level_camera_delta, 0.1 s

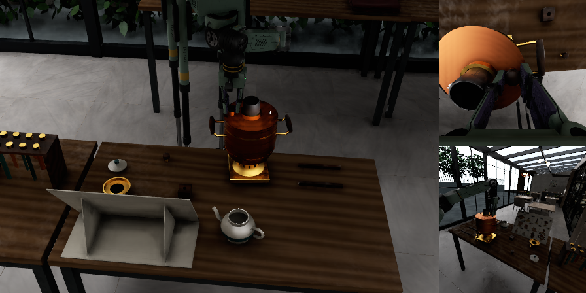R 39 936 1335, 0 100 0, -98 0 19, 25. Base. Camera 1243, 0 64 77, 100 0 0

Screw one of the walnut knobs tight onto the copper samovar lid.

R500500497500494500490 B500500500
